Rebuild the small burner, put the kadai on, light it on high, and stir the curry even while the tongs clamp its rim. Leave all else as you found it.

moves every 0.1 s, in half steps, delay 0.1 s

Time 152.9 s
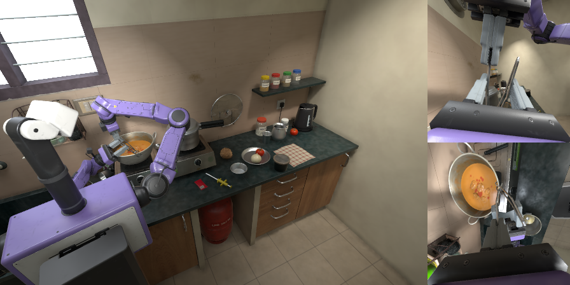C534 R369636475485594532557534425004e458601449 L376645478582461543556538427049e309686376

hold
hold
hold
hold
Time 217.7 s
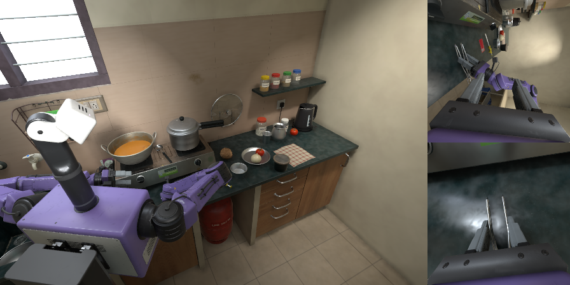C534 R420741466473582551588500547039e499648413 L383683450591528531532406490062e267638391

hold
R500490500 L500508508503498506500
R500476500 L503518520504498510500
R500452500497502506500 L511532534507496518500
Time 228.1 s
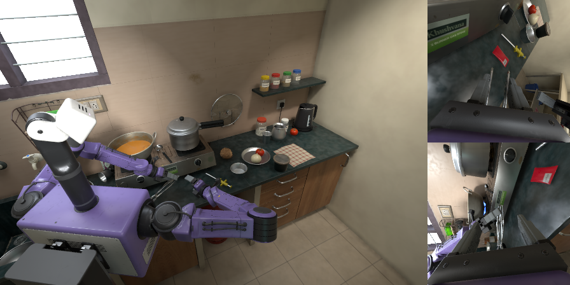C534 R460699454440530574541591497080e531645349 L432715479571566524569442456040e333625440

Re500500500
Re500500500
Re500438542
Re481342620
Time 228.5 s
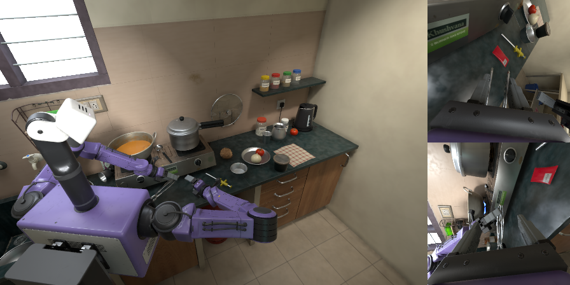C534 R460699454440530574541591497080e531645349 L432715479571566524569442456040e333625440

Re469324637
Re454330630
R555500513500514486504e447358589 L499502501501502501500
R541500502496508470500e449396551 L503520503511514517500
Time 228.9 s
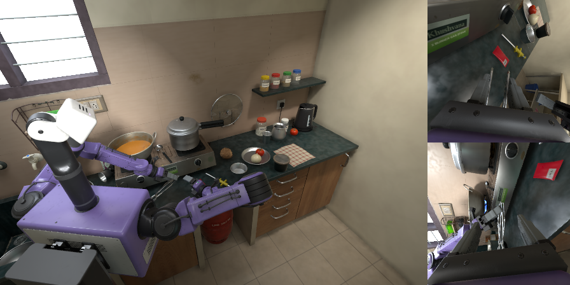C534 R459699454439529573541591498080e528623367 L432715479571566524569442456040e333625440

R551500498492508452504e438390531 L506538509524528533500
R569498496488510433500e422376521 L507550516535538544500
R578498499485510428504e401376525 L503554520539540546500
R578498499482510425500e378380536 L501554524542538543500
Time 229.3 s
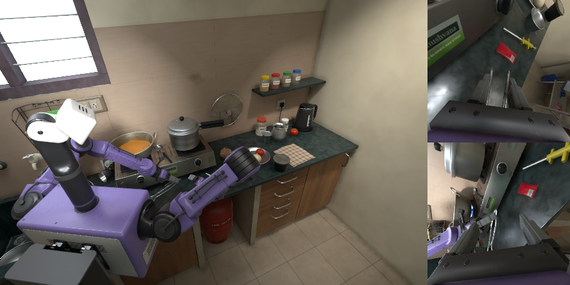C534 R469699454454548574565575491092e517603374 L433722480562575523568462437040e344622439

R578496496481510423500e350390547 L501556524541536538500
R578492496481510423500e324404555 L506558520537530531500
R579486495479510425500e304426558 L510560516528522523500
R574476495481510432500e297450551 L511558511515512513500
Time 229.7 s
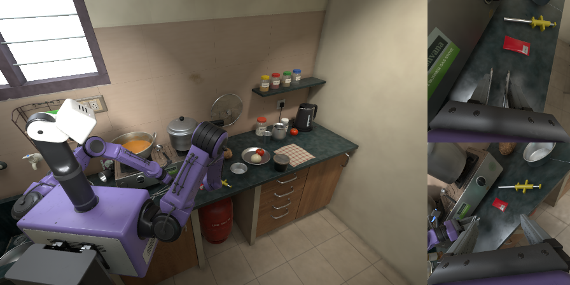C534 R483697454486570570591537481092e493584381 L434732485550581529557494418040e361623436

R562466495483508440500e306474534 L508550509
R542462497488506459500e351488514 L504538504
R524466496492504474500 L500524500501500501500
R511478497
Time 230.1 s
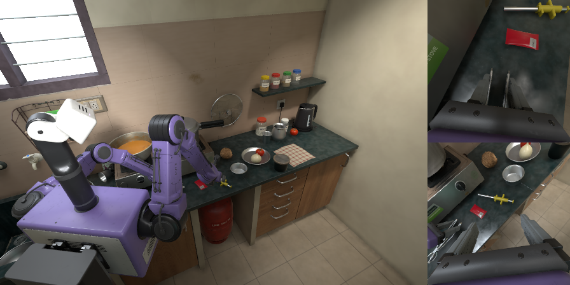C534 R494691454513576564597504475092e461577387 L435740486549582531555499416040e366630435

L501504499501500501522
R503500497
hold
hold
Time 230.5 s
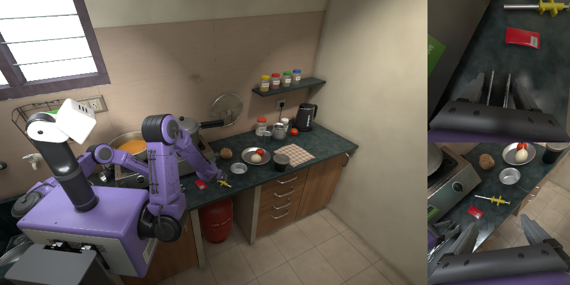C534 R495689453516576563597501474092e456576385 L435741486548582532555500416062e367632435

R497500500
hold
hold
hold
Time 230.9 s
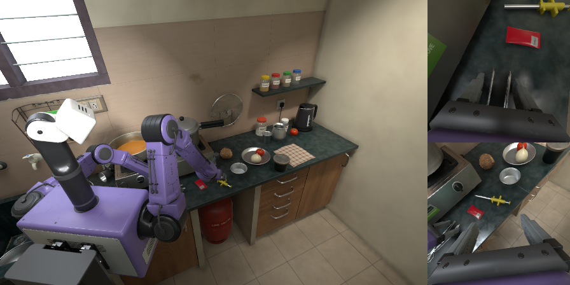C534 R495689453516576563597501474092e456576385 L435741486548582532555500416062e367632435

hold
hold
L497488497
L494474494
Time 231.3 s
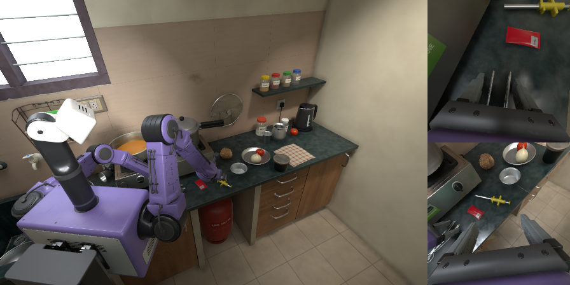C534 R495689453516576563597501474092e456576385 L435741486548582532555500416062e367632435

L490454490499500499500
L489440486499500499503
L502438470500500492500
L526446452502502487511
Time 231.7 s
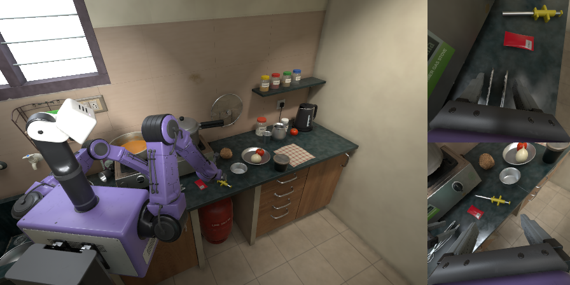C534 R495689453516576563597501474092e456576385 L434733484549582531555500416065e365625435

L554462430503500477500
L577466416506498472515e493496501
L583458410507494470500
L578438411509488472505
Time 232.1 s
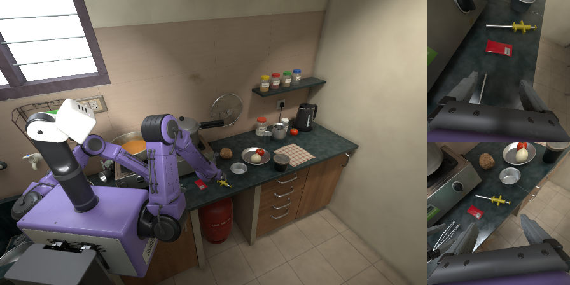C534 R495689453516576563597501474092e456576385 L443726472559574534555494417089e361620435

L553414425510480479500
L524398439509476489500e520418452
L483390460504474501500
L449394474498474513500e491380425
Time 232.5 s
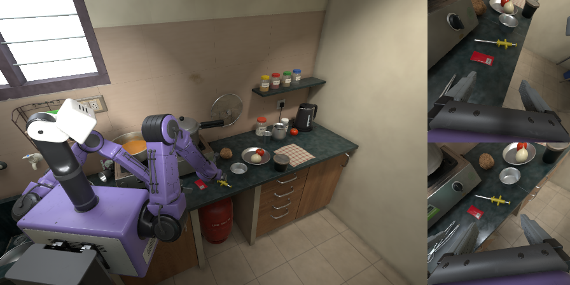C534 R495690453516576563597501474092e456576386 L452711459562564545564492423094e366611429

L421404488493478521500e477378416
L410418494490484524500e475388406
L418440497490490521500e482414411
L438460500491494517500e489440429
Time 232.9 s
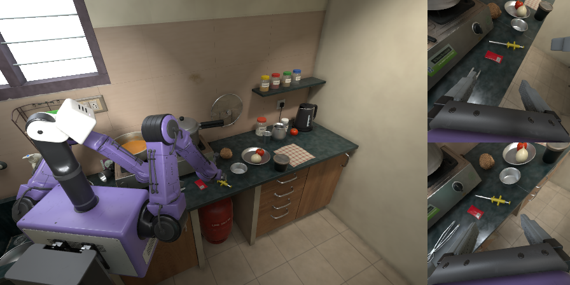C534 R495689453516576563597501474092e456576386 L439694457548572549573498432094e363591416

L466480500e496470459
hold
hold
L499500501
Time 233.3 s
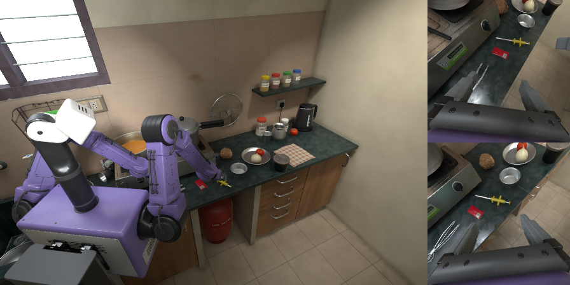C534 R495689453516576563597501474092e457576385 L433691456543576548574500433094e361584407

hold
hold
hold
hold
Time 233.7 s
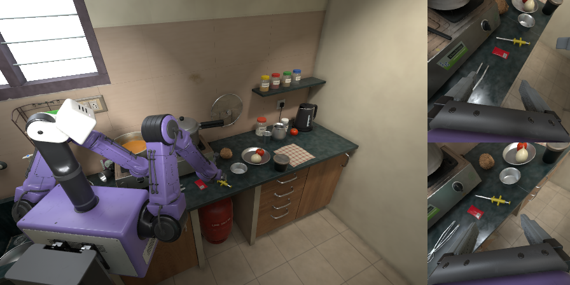C534 R495689453516576563597501474092e456576385 L432691456543576548574500433094e361583407

hold
hold
hold
hold
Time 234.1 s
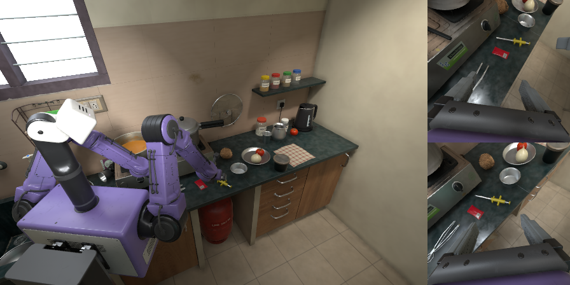C534 R495689453516576563597501474092e456576385 L433691456543577548574500433094e361583407

hold
hold
hold
hold
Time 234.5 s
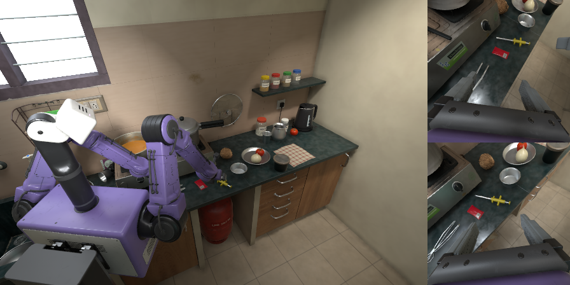C534 R495689453516576563597501474092e456576385 L433691456543577548574500433094e361583407

hold
hold
hold
hold
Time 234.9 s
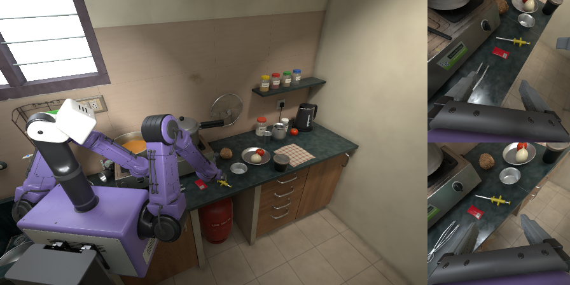C534 R495689453516576563597501474092e456576385 L433691456543577548574500433094e361583407

done
